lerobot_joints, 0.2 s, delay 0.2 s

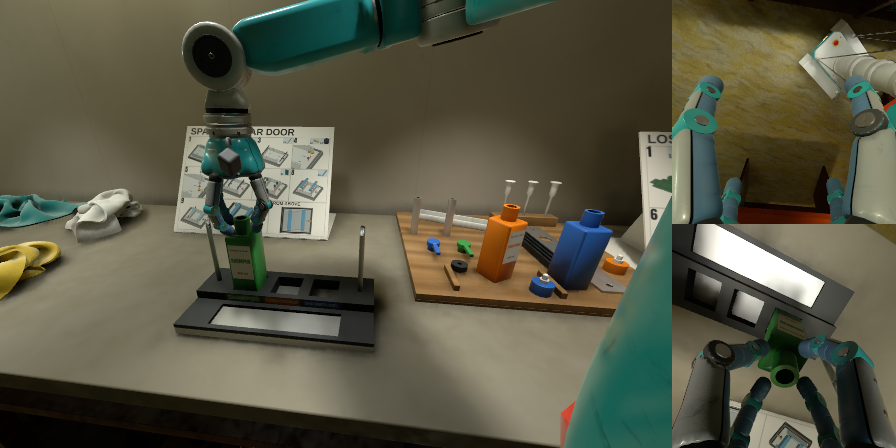R joints 85 54 -87 90 95 -75 35, 509 -235 947, 1 1 -100, 96 29 1, 39, tips 0 -27 123, 26 0 123, 0 26 123, -26 0 123. L joints 89 78 -44 113 -60 115 -25, 347 300 1225, 0 0 -100, 0 -100 0, 126, tips 0 73 123, 73 0 123, 0 -73 123, -73 0 123. Torso joints 476. Base. Head -46 23. Camera 141 -66 1105, 64 -66 -39, -72 -70 0
{"right_j1.pos": 84.5, "right_j2.pos": 53.7, "right_j3.pos": -87.1, "right_j4.pos": 89.8, "right_j5.pos": 95.1, "right_j6.pos": -74.6, "right_j7.pos": 35.1, "right_grip.pos": 31, "right_thumb_x.pos": 0.0, "right_thumb_y.pos": -26.6, "right_thumb_z.pos": 123.3, "right_index_x.pos": 26.4, "right_index_y.pos": 0.0, "right_index_z.pos": 122.7, "right_middle_x.pos": 0.0, "right_middle_y.pos": 26.2, "right_middle_z.pos": 123.0, "right_ring_x.pos": -26.5, "right_ring_y.pos": 0.0, "right_ring_z.pos": 122.7, "left_j1.pos": 89.1, "left_j2.pos": 77.6, "left_j3.pos": -44.2, "left_j4.pos": 113.2, "left_j5.pos": -60.4, "left_j6.pos": 115.1, "left_j7.pos": -24.7, "left_grip.pos": 100, "left_thumb_x.pos": 0.0, "left_thumb_y.pos": 72.7, "left_thumb_z.pos": 123.1, "left_index_x.pos": 72.8, "left_index_y.pos": 0.0, "left_index_z.pos": 123.1, "left_middle_x.pos": 0.0, "left_middle_y.pos": -72.8, "left_middle_z.pos": 123.1, "left_ring_x.pos": -72.8, "left_ring_y.pos": 0.0, "left_ring_z.pos": 123.1, "t1.pos": 475.8, "forward.pos": 0.0, "left.pos": 0.0, "turn_left.pos": 0.0, "pan.pos": -45.7, "tilt.pos": 23.1}

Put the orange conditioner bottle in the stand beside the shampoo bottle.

{"right_j1.pos": 85.2, "right_j2.pos": 54.2, "right_j3.pos": -86.7, "right_j4.pos": 90.2, "right_j5.pos": 95.6, "right_j6.pos": -75.4, "right_j7.pos": 35.2, "right_grip.pos": 32, "right_thumb_x.pos": 0.0, "right_thumb_y.pos": -27.1, "right_thumb_z.pos": 123.3, "right_index_x.pos": 26.6, "right_index_y.pos": 0.0, "right_index_z.pos": 122.7, "right_middle_x.pos": 0.0, "right_middle_y.pos": 26.3, "right_middle_z.pos": 123.0, "right_ring_x.pos": -26.7, "right_ring_y.pos": 0.0, "right_ring_z.pos": 122.7, "left_j1.pos": 89.2, "left_j2.pos": 77.6, "left_j3.pos": -44.2, "left_j4.pos": 113.3, "left_j5.pos": -60.4, "left_j6.pos": 115.1, "left_j7.pos": -24.6, "left_grip.pos": 100, "left_thumb_x.pos": 0.0, "left_thumb_y.pos": 72.7, "left_thumb_z.pos": 123.1, "left_index_x.pos": 72.8, "left_index_y.pos": 0.0, "left_index_z.pos": 123.1, "left_middle_x.pos": 0.0, "left_middle_y.pos": -72.8, "left_middle_z.pos": 123.1, "left_ring_x.pos": -72.8, "left_ring_y.pos": 0.0, "left_ring_z.pos": 123.1, "t1.pos": 475.8, "forward.pos": 0.0, "left.pos": 0.0, "turn_left.pos": 0.0, "pan.pos": -45.5, "tilt.pos": 23.1}
